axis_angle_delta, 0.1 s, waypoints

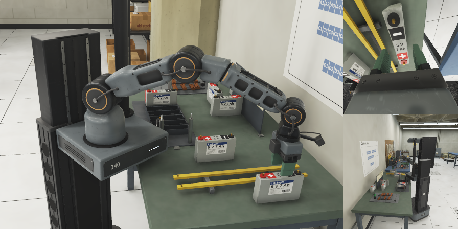R 586 298 128, 0 -1 -100, 84 -55 1, 54. Base. Camera 1009 -633 739, -64 64 -42, 70 72 4

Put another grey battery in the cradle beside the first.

position: 0.0 0.2 -4.0; rotation: 0.06 -0.06 -1.00 0.6
base: 0.0 0.0 0.0
